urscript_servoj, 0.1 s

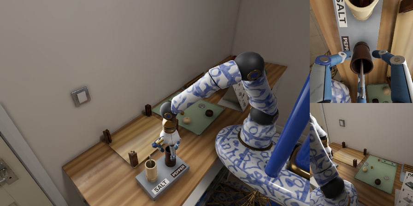R joints -76 30 -31 107 19 49 72, 332 347 121, 0 -1 -100, 81 -59 0, 61, tips 0 -39 146, 33 19 146, -33 19 146. Torso joints 574. Base. Camera -47 794 812, 59 -58 -56, -72 -69 -6
servoj([-1.3321, 0.5208, -0.5378, 1.8650, 0.3393, 0.8570, 1.2566])
rq_move(145)
set_thumb([0.000, -0.039, 0.146])
set_index([0.033, 0.019, 0.146])
set_middle([-0.033, 0.019, 0.146])
set_torso([0.574])
set_base([0.000, 0.000, 0.0000])

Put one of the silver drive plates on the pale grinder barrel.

servoj([-1.3442, 0.4897, -0.5518, 1.8527, 0.3169, 0.8960, 1.2739])
rq_move(150)
set_thumb([0.000, -0.037, 0.146])
set_index([0.031, 0.018, 0.146])
set_middle([-0.031, 0.017, 0.146])
